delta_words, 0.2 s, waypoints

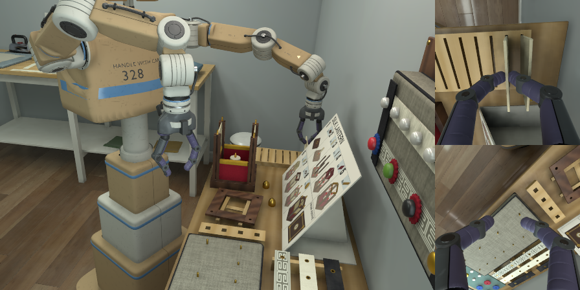R -81 416 732, 0 100 0, 84 0 55, 36, tips 0 -26 146, 0 26 146. L 373 571 1251, 1 100 5, 98 0 -17, 0, tips 0 8 146, 0 -8 147. Base. Camera 668, 1 43 90, 100 -3 0

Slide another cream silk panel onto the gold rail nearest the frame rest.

R right 0 tipaway 0 open 1t500499500i500500500 L down 1t500488493i500520489 B500500500
